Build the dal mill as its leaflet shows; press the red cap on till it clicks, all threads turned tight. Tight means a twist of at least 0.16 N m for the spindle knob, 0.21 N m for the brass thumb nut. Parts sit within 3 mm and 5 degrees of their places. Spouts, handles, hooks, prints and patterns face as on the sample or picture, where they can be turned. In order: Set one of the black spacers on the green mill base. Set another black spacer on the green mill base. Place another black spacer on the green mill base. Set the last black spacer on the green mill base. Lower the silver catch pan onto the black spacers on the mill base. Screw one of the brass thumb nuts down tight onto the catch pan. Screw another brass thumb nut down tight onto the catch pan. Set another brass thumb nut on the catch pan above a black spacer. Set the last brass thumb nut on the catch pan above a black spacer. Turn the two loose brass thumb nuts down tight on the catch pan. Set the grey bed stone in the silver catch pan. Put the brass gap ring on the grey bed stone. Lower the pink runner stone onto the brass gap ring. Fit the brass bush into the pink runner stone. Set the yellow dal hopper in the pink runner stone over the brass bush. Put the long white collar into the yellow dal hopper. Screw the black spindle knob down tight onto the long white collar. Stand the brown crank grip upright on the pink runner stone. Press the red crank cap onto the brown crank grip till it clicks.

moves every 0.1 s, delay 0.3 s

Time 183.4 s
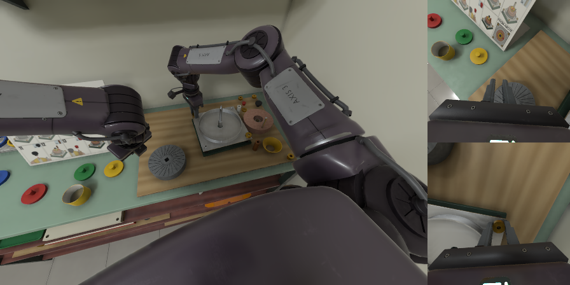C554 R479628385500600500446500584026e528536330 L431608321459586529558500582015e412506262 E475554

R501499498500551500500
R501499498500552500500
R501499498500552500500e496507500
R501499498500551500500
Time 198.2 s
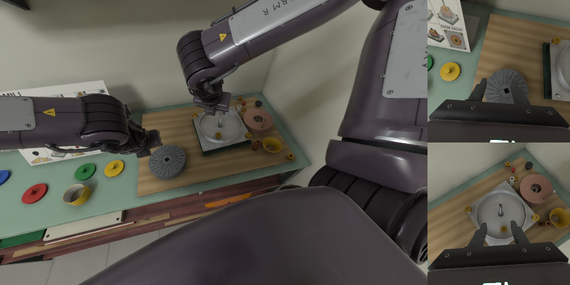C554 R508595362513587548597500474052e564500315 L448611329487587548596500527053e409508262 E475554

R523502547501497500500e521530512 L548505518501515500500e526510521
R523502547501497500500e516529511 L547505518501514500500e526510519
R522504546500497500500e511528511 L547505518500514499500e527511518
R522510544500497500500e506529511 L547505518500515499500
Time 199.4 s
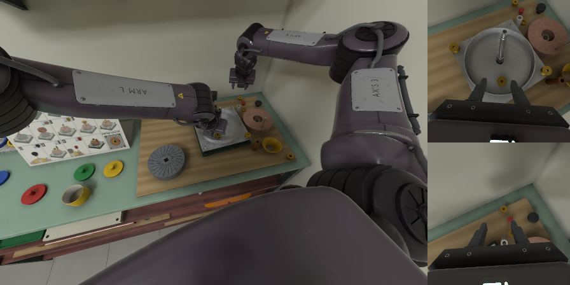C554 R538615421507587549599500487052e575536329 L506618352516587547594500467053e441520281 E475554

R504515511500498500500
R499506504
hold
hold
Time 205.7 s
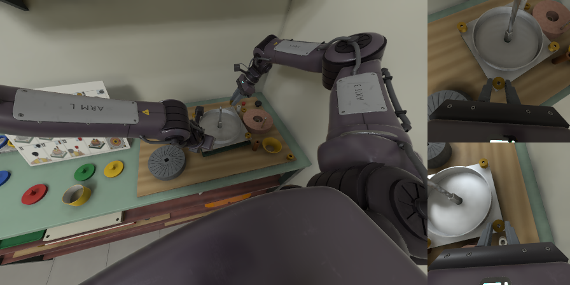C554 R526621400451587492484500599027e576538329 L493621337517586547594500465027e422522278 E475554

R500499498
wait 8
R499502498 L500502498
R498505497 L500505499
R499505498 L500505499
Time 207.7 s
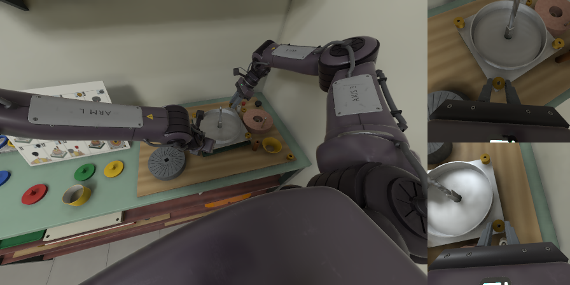C554 R526625400451587491483500599027e575540330 L493625337517586547594500465027e423525279 E475554

hold
hold
R500499497500500500514 L500499498500499500513
hold
L500499498500500500500
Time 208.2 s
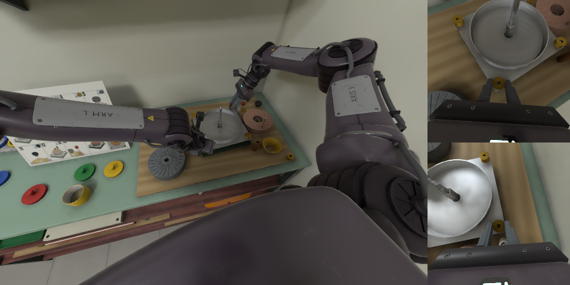C554 R526626400450586492483500599026e575541330 L493627337517586547594500465027e423526279 E475554

hold
hold
R499499499
R499499499501500498500 L499500499498500501500
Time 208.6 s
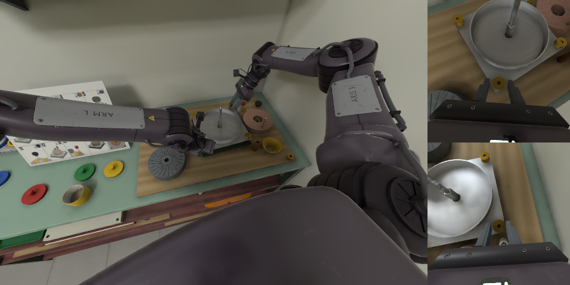C554 R526626399450586491483500599038e575541330 L493627337517587547594500466040e423526279 E475554

R500499498501500495500 L499500499495500502500
R500499498501500491500 L499500499492500503500
R500499498503500486500 L499501498488501504500
R500500498503500483500e478493505 L499501498484501505500
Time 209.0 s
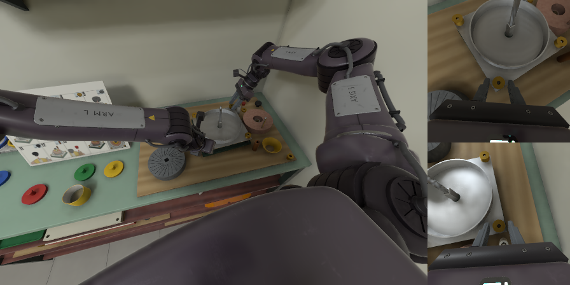C554 R526627400451587492483500599040e575540330 L493627337517587546594500466040e423526279 E475554

R500500498503500482500e475498506 L500500499483500506500
R500500498503500482500 L500500499484500507500
R500501498503500483500e471500505 L500501499484500506500
R499500498503500485500 L499501498486500505500
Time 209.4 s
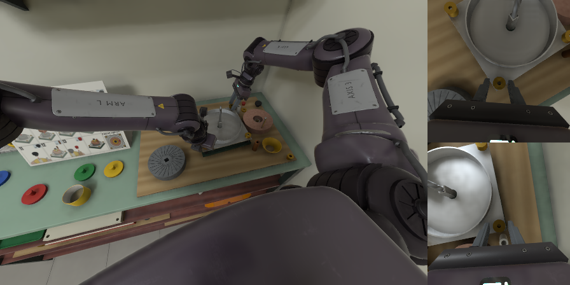C554 R526627400469595495483500599040e570536331 L493627337511595529594500465040e429525281 E475554

R500499497502500489500 L499500498490500504500
R500498498502500493500 L499499498494500502500
hold
L500499498
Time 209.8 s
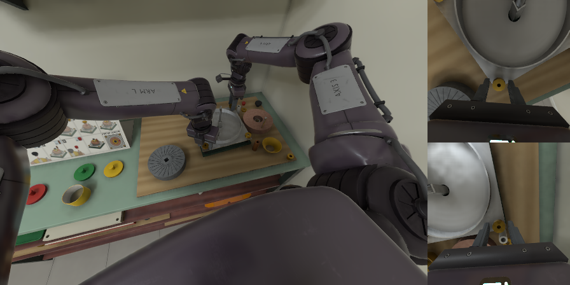C554 R526627400494600499483500599040e559535333 L493628337502600505594500465040e442527284 E475554

hold
hold
hold
hold
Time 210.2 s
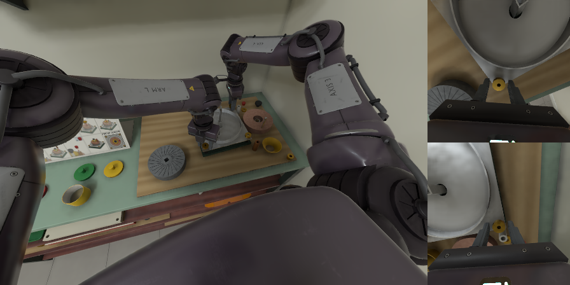C554 R526627400500600500483500599040e557534333 L493628337500600500594500465040e446528284 E475554

R500500497
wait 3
R500499498500500500460 L499500498500494500497
R500499498500501500500 L499500498500486500500
R500499498500506500500 L499499498500472500500
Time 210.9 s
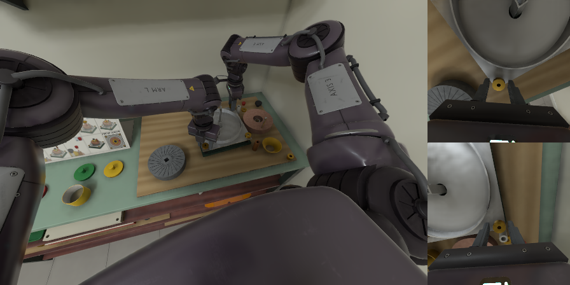C554 R526627399500600500483500599040e557535333 L493628337500600500594500465040e446528284 E475554

R499499498500514500500 L500498499500459500500
R500499497500529500500 L500499498500454500500
R500499497500543500500 L499500498500453500500
R500499497500549500500 L499499498500452500500
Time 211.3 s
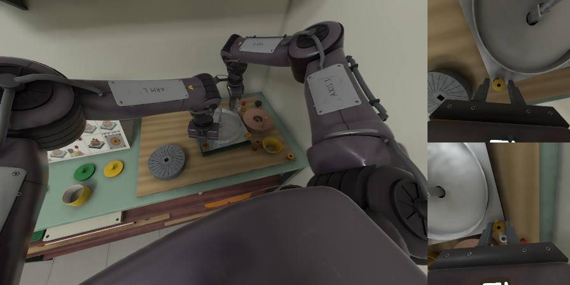C554 R526627400500600500490500599026e557535333 L493628337500600500600500497037e445530285 E475554

R500499497500551500500 L499499498500452500500e503508502
R500499497500550500500 L499500498500453500500e504502501
R500499497500550500500 L500499498500453500500e504499500
R500499497500551500500e494507501 L500499498500453500500e504502501
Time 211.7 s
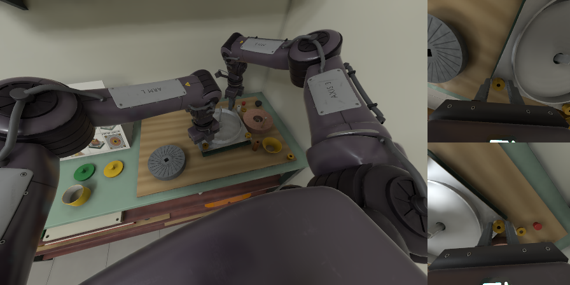C554 R526627400500600500553500585026e558538333 L493628336500600500576500565037e442536286 E475554

R500499497500551500500e494502501 L499499498500453500500e504503501
R499499497500551500500 L499499498500452500500e503500500
R499499497500550500500e494502501 L499499498500452500500e502502500
R500499497500550500500 L500499498500453500500e504503501
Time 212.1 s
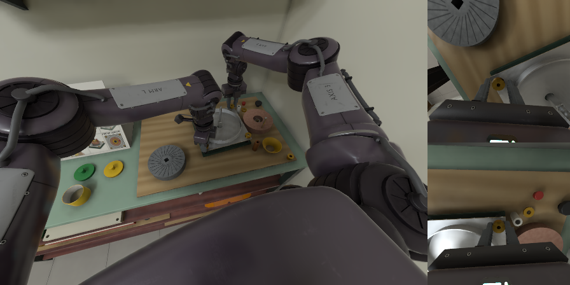C554 R526628400500600500599500514026e558541334 L493628337500600500505500600037e442537286 E475554

R500499497500551500500e494502501 L499499498500453500500e504503501
R500499497500551500500e495501501 L499499498500453500500e503501500
R500499497500550500500 L500499498500455500463e503500500
R500499497500551500500e493503501 L500499498500467500500
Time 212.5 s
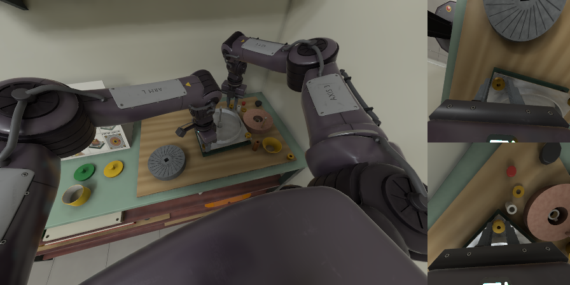C554 R526628400500600500580500440026e558541334 L493628336500600500437500577037e442537286 E475554

R500499497500551500500 L500499498500481500500
R500499497500551500500e495500500 L499500498501497500500
R500499497500551500500 L499500498500512500500
R500499497500550500500e494503501 L499500498500531500500
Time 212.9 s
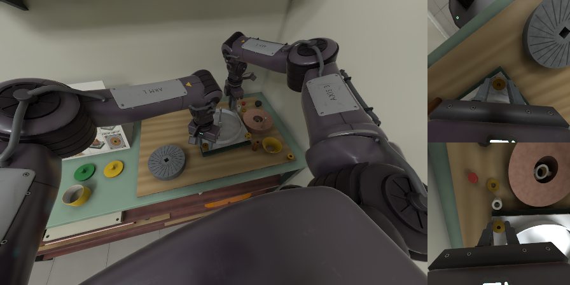C554 R526628400500600500524500403026e558542334 L493628336500600500408500539032e443537286 E475554

R500499497500550500500e494501501 L499500498500546500500
R500499497500551500500 L499500498500552500500
R500499497500551500500e494502501 L499500498500554500500e510486497
R500499497500551500500e494498500 L499500498500554500500
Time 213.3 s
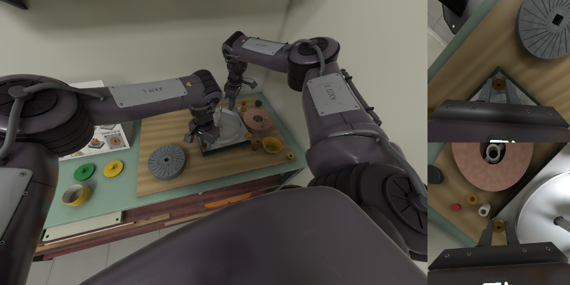C554 R526628400500600500449500414026e558542334 L493628337500600500424500565028e443536286 E475554

R500499497500551500500 L499500498501554500500
R500499497500550500500e494503501 L499500499501553500500e505498500
R500499497500548500512 L499500499500553501500e503504502
R500499497500535500500 L499500499501553500500e503501501
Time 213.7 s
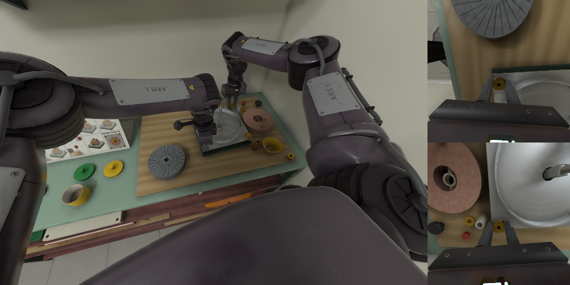C554 R526627400500600500403500475026e558540334 L493627337500600500496500600028e445528285 E475554

R500499497500520500500 L499500499501554500500e502500500
R500499497500509500500 L499500499501554500500e502503501
L499500499500553500500e501505501
L499500499500553500500e503503501
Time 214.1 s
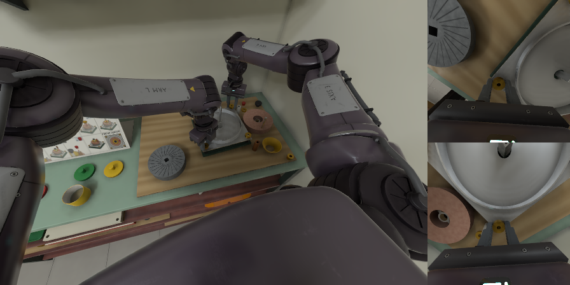C554 R526628400500600500407500537027e558542334 L493628336500600500578500563028e446527284 E475554

L499500499501554500500e502502501
L499500499501554500500e502502501
L499500499500553500500e502503501
L500500499500553500500e503503501
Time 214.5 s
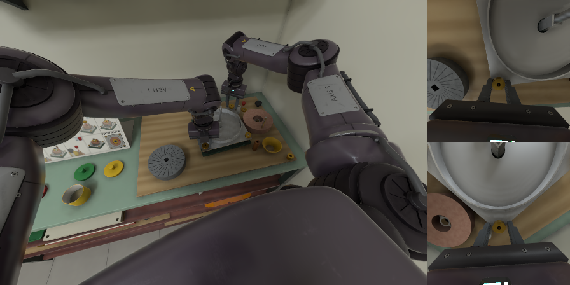C554 R526628400500600500408500540038e559542334 L493628337500600500600500496028e446527284 E475554

L500500499500554500500e502503501
L500500499500554500500e503503501
L500500499500554500500e503501500
L500500499500554500500e503501500
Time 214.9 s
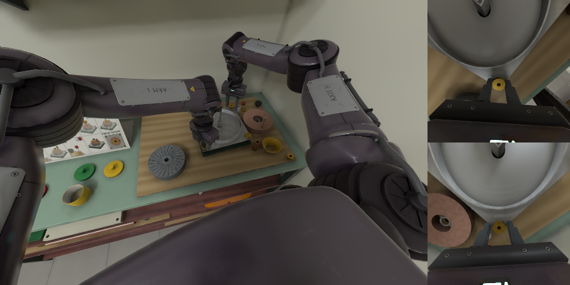C554 R526628400500600500408500539038e559542334 L493628337500600500565500424028e446527284 E475554

L500500499500553500500e502503501
L500500499500554500500e502503501
L500500498500551500511e504500500
L500500498500536500500
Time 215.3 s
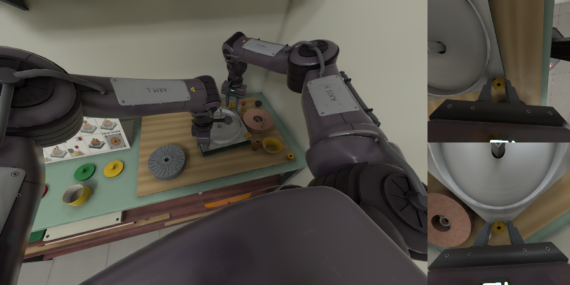C554 R526628400500600500408500539038e559542334 L493628337500600500488500401028e447527284 E475554

L500500498500520500500e503501500
L500500498500509500500
hold
hold
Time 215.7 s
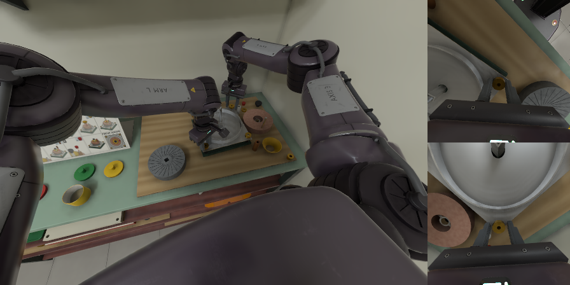C554 R526628400500600500408500539038e559542334 L493628337500600500429500430039e447526284 E475554

L499499498500500500500
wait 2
R500499498500494500500 L499499499500494500500
R500499497500485500500 L499499499500486500500
R499498497500470500500 L499500498501470500500
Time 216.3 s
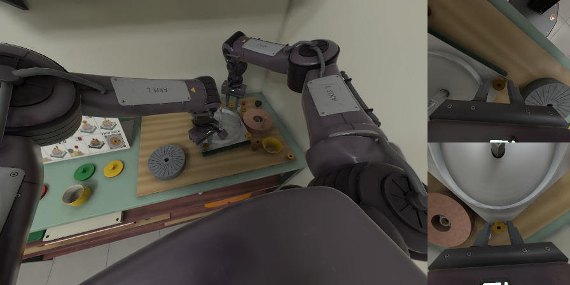C554 R526628400500600500408500539038e559542334 L493628337500600500427500431039e447526284 E475554

R499499498500455500500 L500499498501455500500
R499499498500449500500e491493500 L499499498500448500500
R500499497500447500500 L499499499500447500500
R500498498500447500500 L500500498500448500500
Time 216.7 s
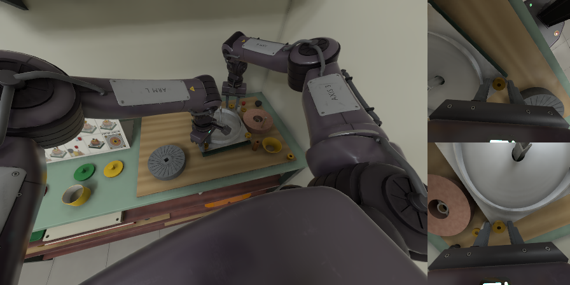C554 R526628400500600500400500496038e558541334 L493628337500600500464500407039e445530285 E475554

R500499498501448500500 L500500498500447500500
R500499498501448500500 L499499498500447500500e499508501
R500499497500447500500e493500501 L499499498501448500500e501501500
R500498498500447500500e493504501 L500499499501448500500e503498500
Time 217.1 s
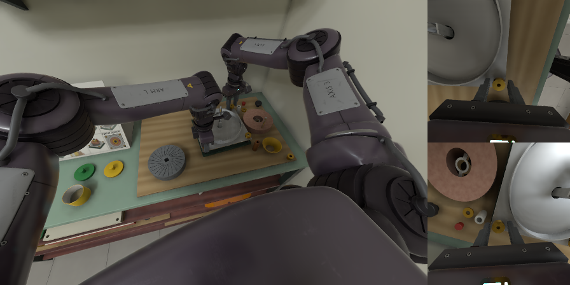C554 R526628400500600500427500431038e557538333 L493628337500600500534500406039e443535286 E475554

R500499498500448500500 L500499499500447500500
R500499498501448500500e495503501 L499499498500447500500e502503501
R499499498501447500500e496506501 L499499498500447500500e502498500
R500499497500447499500e495505501 L499499498500447500500e503501500
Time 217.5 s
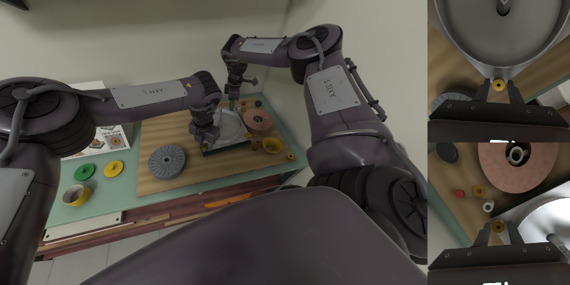C554 R526628400500600500500500400038e557536333 L493628337500600500592500460039e443536286 E475554

R500499497500447500500 L500499498501448500500e504502501
R500499498500447500500e495502501 L499499499501448500500e503500500
R500499498501447500500e496506501 L499500499500447500500e503502501
R500499498500448500500e496506501 L500500498500447500500e504503501
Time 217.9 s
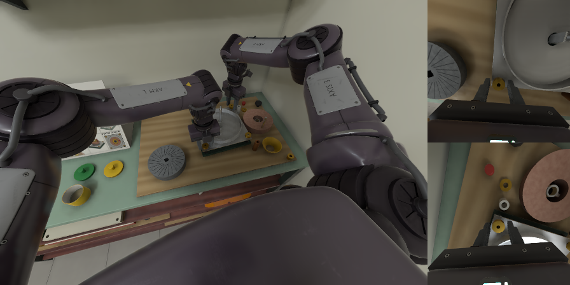C554 R526628399500600500573500431038e557536333 L493628337500600500592500539039e443537286 E475554

R500499498500448500500 L500499498500448500500e503500500
R500499498500447500500e494502501 L499499498500447499500e501502500
R499498498500447500500e496505501 L499499498500447500500e501502500
R500499498500448500500e496505501 L499499498500447500500e504501501
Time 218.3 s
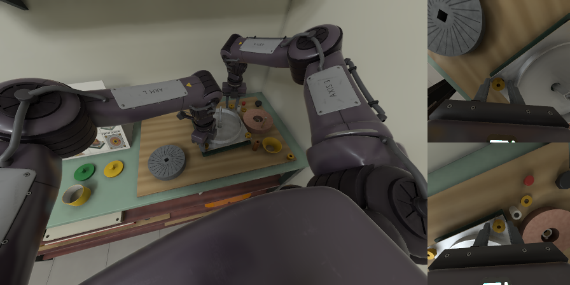C554 R526628400500600500600500505038e557536333 L493628337500600500535500594039e443537286 E475554

R500499498500448500500e495503501 L500499498500447500500e504503501
R501499498500447500500e495503501 L500499498500448500500e502502500
R500499498500447500500e495504501 L499500498500448500500e503500500
R500499497500448500500 L499500499500447500500e502501500
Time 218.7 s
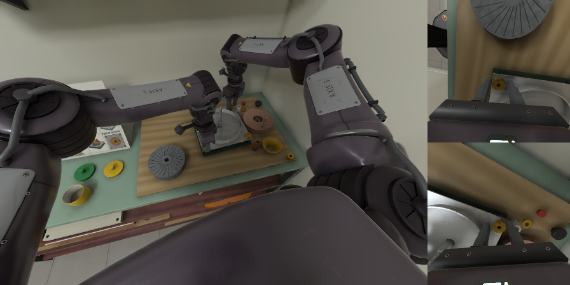C554 R526628400500600500565500576038e557536333 L493628337500600500456500590039e443537286 E475554

R500499497500450500462e494501501 L500499499500450500461e503501500
R499498498500464500500 L499499498500464500500
R500499498500481500500 L499499498501481500500
R499499498500497500500 L500499498500497500500
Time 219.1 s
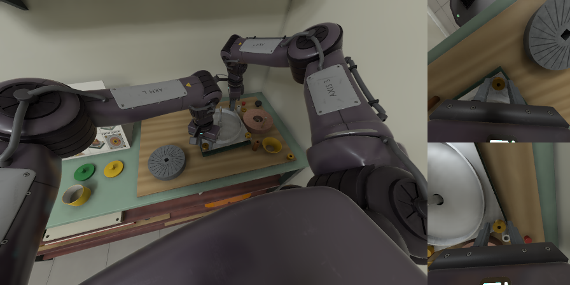C554 R526628399500600500490500599038e557536333 L493628337500600500405500530039e443537286 E475554

R500499497500511500500 L500499497500511500500
R500499497500530500500 L499499498500530500500e506492499
R500499497500546500500 L499499498500546500500
R500499497500552500500 L499499498500551500500e509485497
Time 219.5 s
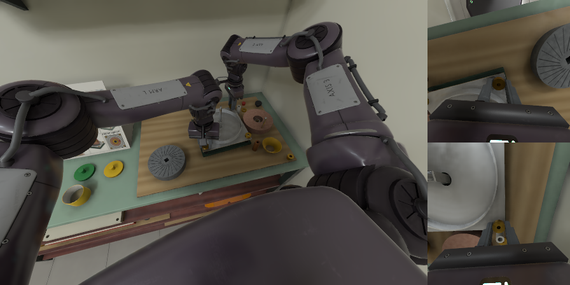C554 R526628400500600500472500596026e557536333 L493628337500600500401500513028e442537286 E475554

R500499497500552500500 L499499498500552500500
R500499497500553500500 L499499498500553500500
R500499497500553500500 L499499498500553500500e506493498
R500499497500553500500e495505501 L499499498501552500500e504498500
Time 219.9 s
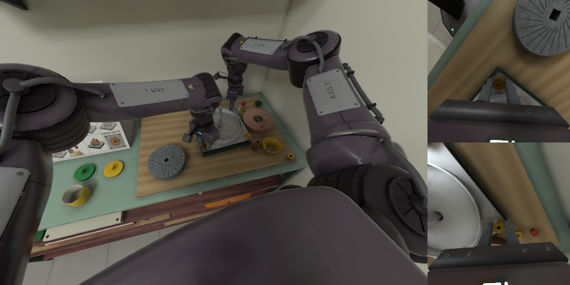C554 R526628400500600500545500589026e558539334 L493628337500600500436500577028e445530285 E475554

R500499497500553500500e493501501 L498499498500552500500e504500500
R499499497500552500500 L498499499500553500500e503503501
R500499497500553500500e493503501 L498499499501553500500e502503501
R500499497500553500500e493499501 L499499499501553500500e503502501
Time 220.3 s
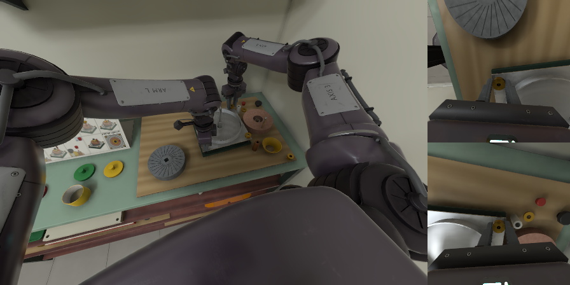C554 R526628400500600500593500538026e558542334 L493628336500600500502500600028e446528284 E475554

R500499497500553500500 L499499499501553500500e504502501
R500499497500553500500e493503501 L499499499501553500500e502503501
R500499497500553500500e492501501 L499499499501553500500e503503501
R500499497500552500500 L499499499501552500500e503502501
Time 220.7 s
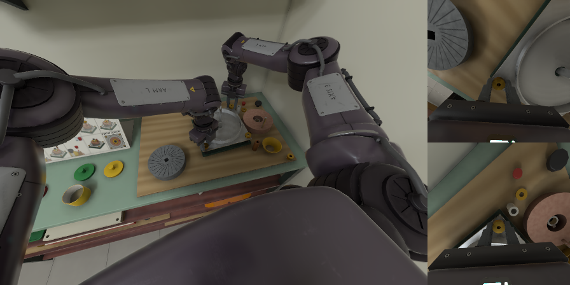C554 R526628400500600500587500450026e559542334 L493628336500600500581500559028e446528284 E475554

R500499497500553500500e493502501 L499499499501552500500e503502501
R500499497500553500500 L499499499500553500500e503502501
R500499497500553500500e494503501 L499499499500553500500e502503501
R500499497500553500500e493501501 L500499499501553500500e502502501
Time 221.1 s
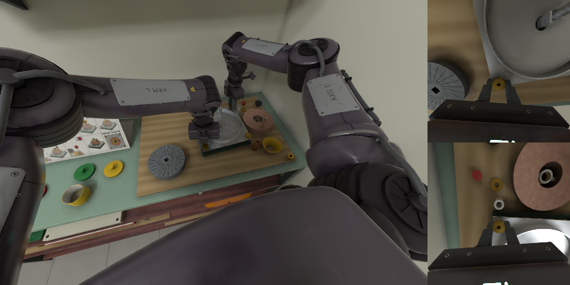C554 R526628400500600500523500403026e558541334 L493628336500600500598500483028e446527284 E475554

R500499497500552500500 L500499499501553500500e503500500
R500499497500552500500e494502501 L500499499500553500500e503502500
R500499497500553500500e494500500 L500499499500552500500e502504501
R500499497500553500500 L500499499500552500500e502503501
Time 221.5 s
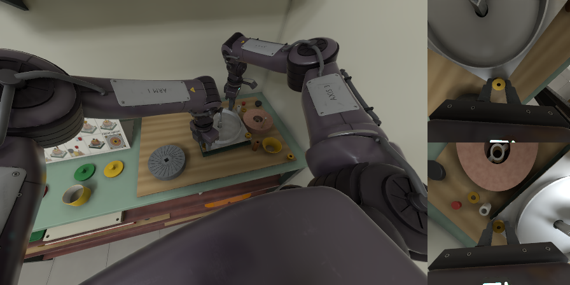C554 R526628400500600500445500416026e558542334 L493628336500600500555500416028e447527284 E475554

R499499497500553500500e495502501 L500499499500553500500e504502501
R500499497500553500500 L500499499500553500500e503500500
R500499497500550500512 L500499498500550500510e503503501
R500499497500536500500 L500499498500536500500
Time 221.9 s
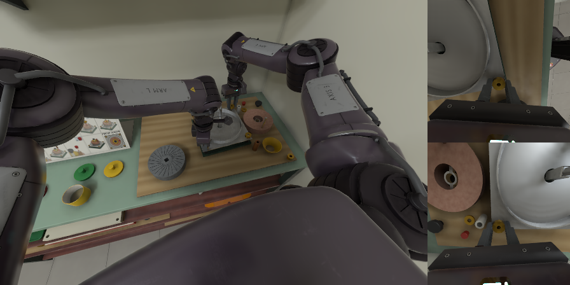C554 R526628400500600500402500483026e558542334 L493628337500600500477500403028e447528284 E475554

R500499497500520500500 L500499498500520500500
R499499497500509500500 L500500498500509500500
hold
hold
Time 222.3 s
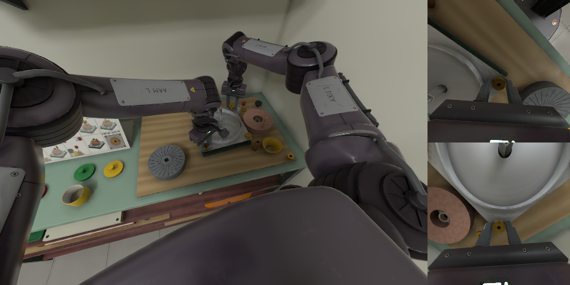C554 R526628400500600500406500535037e558543334 L493628337500600500431500428038e447527284 E475554

L499499498500500500500
L499499498
hold
hold
hold
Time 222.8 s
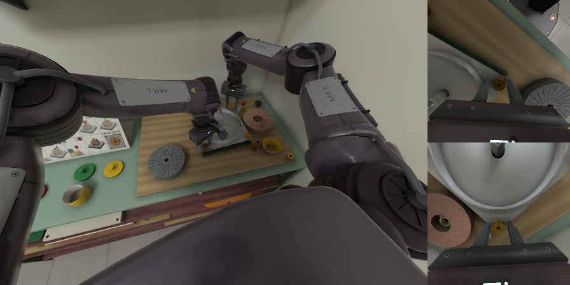C554 R526628400500600500408500539038e558544334 L493628337500600500427500431038e447526284 E475554

hold
R500498497
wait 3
R500499498501494500500 L499499498500494500500
R500499498501486500500 L499499498500486500500
R500499497500470500500 L500499499500470500500
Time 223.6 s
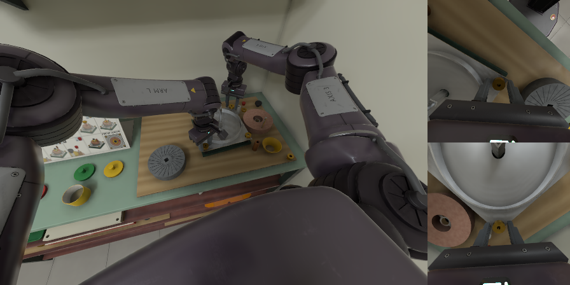C554 R526628399500600500408500539038e558544334 L493628337500600500427500431038e447526284 E475554

R500499498500455500500e492493500 L500499499500455500500
R499498498500449500500 L499500498500449500500
R499498498500447500500 L499500498501447500500
R500499497500447500500 L499499498501447500500
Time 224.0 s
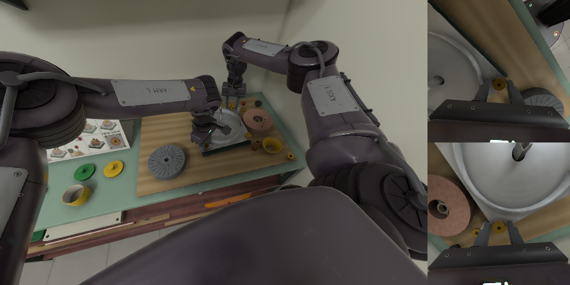C554 R526628399500600500400500496038e558541334 L493628337500600500464500407038e445530285 E475554

R501499497500447500500 L499499498500447500500
R500498498500448500500 L500499499500447500500e502509502
R500499498500448500500 L500499499500448500500e503500500
R500499498500447500500e495501500 L500499498500448500500e502501500
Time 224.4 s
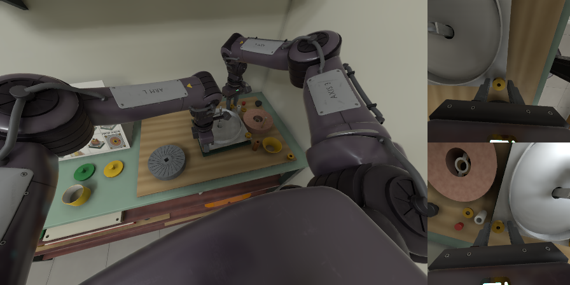C554 R526628399500600500427500431038e558539334 L493628337500600500534500406038e443535286 E475554

R500499497501447500500 L499499498501448500500e500502500
R500499498500448500500e496503501 L499499498501447500500e502500500
R499498498500448500500e494506502 L500500498500447500500e503501500
R499499498500447500500e495505501 L500500498500447500500e504502501
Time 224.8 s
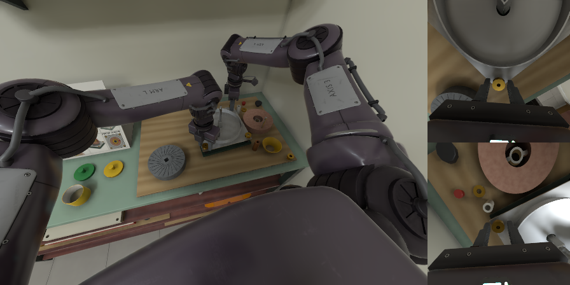C554 R526628399500600500500500400038e557536333 L493628337500600500592500460038e443537286 E475554

R501499498500447500500e495504501 L499499499500447500500e503500500
R500499498500447500500 L499499498500448500500e503499500
R500499498501447500500e495503501 L500499498500448500500e501502500
R499498498501447500500e497506501 L499499498500447500500e503503501
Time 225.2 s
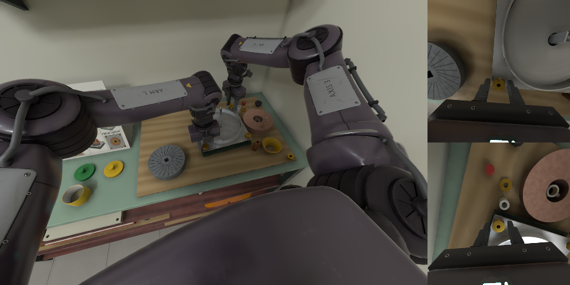C554 R526628399500600500573500431038e557536333 L493628337500600500592500539038e443537286 E475554

R500500497500448500500 L499499499500447500500e502501500
R500499498500448500500e494502501 L500499499500447500500e503501500
R500498498500447500500e495504501 L499499498500447500500e504502501
R500499497500447500500e495504501 L499499498500447500500e502500500
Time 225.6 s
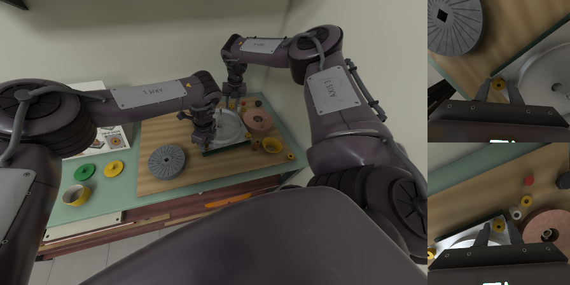C554 R526628400500600500600500506038e557536333 L493628337500600500535500594038e442537286 E475554

R500499497500447500500e495503501 L500500498501447500500e503504501
R500499498500448500500e495503501 L499499498500448500500e504504501
R500499498500448500500e495504501 L499499498500448500500e503500500
R499499498500447500500e495504501 L500500498500447500500e502502500
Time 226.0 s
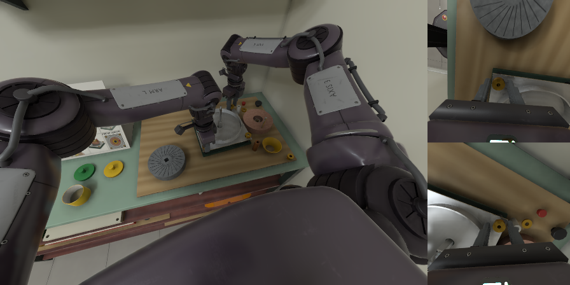C554 R526628399500600500564500576038e557536333 L493628337500600500456500590038e443536286 E475554

R500499498500450500462 L500499498500450500462
R500499498500464500500 L499499499500464500500e502505501
R499498498500481500500 L499500498500481500500e504498500
R500498498500497500500 L500499498501497500500
